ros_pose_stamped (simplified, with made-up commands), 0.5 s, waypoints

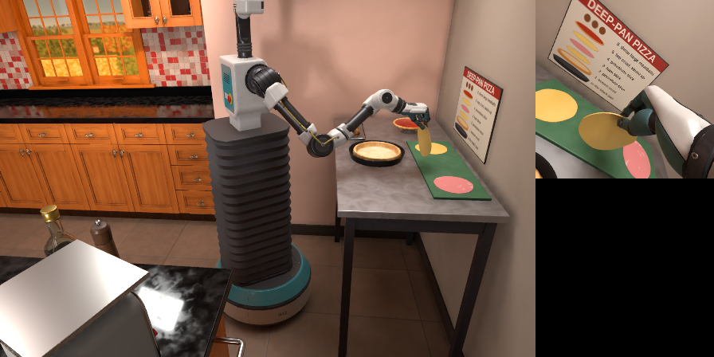R 599 -462 186, 42 -18 -89, 80 -38 46, 0, tips 15 41 125, 17 54 126, 7 45 63, -10 41 57, -22 41 51. Base. Camera -556 -1580 740, 33 83 -46, 92 -39 -5
pose: {position: {x: 0.5993, y: -0.4616, z: 0.1857}, orientation: {x: 0.821, y: 0.520, z: 0.134, w: 0.194}}
gripper: {position: 0.0000}
thumb: {thumb_x: 0.0153, thumb_y: 0.0412, thumb_z: 0.1248}
index: {index_x: 0.0169, index_y: 0.0541, index_z: 0.1264}
middle: {middle_x: 0.0065, middle_y: 0.0446, middle_z: 0.0631}
ring: {ring_x: -0.0102, ring_y: 0.0412, ring_z: 0.0568}
little: {little_x: -0.0218, little_y: 0.0413, little_z: 0.0514}
base: {forward: 0.0000, left: 0.0000, turn_left: 0.000}

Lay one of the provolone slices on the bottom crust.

pose: {position: {x: 0.5654, y: -0.3490, z: 0.1929}, orientation: {x: 0.743, y: 0.623, z: 0.161, w: 0.181}}
thumb: {thumb_x: 0.0177, thumb_y: 0.0648, thumb_z: 0.1144}
index: {index_x: 0.0207, index_y: 0.0291, index_z: 0.1150}
middle: {middle_x: 0.0065, middle_y: 0.0448, middle_z: 0.0631}
ring: {ring_x: -0.0101, ring_y: 0.0431, ring_z: 0.0559}
little: {little_x: -0.0214, little_y: 0.0414, little_z: 0.0510}
